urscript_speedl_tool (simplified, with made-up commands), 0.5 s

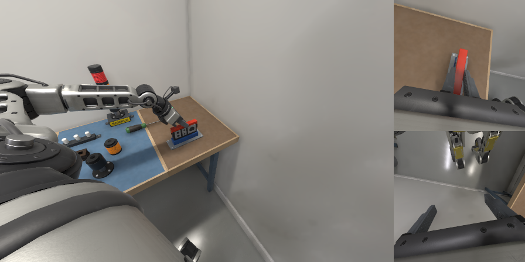R 239 141 -12, 0 100 0, -82 0 57, 110. L -58 367 461, 52 79 32, 52 1 -85, 19. Base. Head 35 42. Camera 468, 0 67 74, 100 0 0

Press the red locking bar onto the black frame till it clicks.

right: speedl(in_tool([0.000, 0.000, 0.000, 0.00, 0.00, 0.00]), a=5)
right: rq_move(0)
left: speedl(in_tool([-0.015, -0.002, 0.020, 0.00, 0.00, 0.00]), a=5)
left: rq_move(232)
set_base([0.000, 0.000, 0.000])
set_head([0.00, 0.00])
